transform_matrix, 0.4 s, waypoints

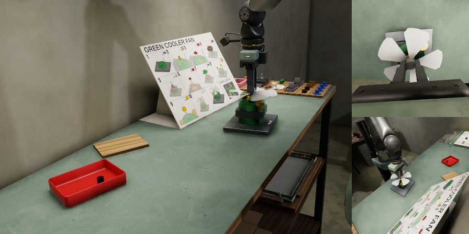R 460 -149 127, 0 0 -100, 13 -99 0, 21. Base. Camera 79 846 404, 53 -78 -33, -84 -54 -7
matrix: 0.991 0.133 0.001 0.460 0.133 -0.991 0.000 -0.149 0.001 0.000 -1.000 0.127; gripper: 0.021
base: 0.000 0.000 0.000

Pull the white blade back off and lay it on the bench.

matrix: 0.991 0.133 0.001 0.460 0.133 -0.991 0.001 -0.149 0.001 -0.001 -1.000 0.133; gripper: 0.000
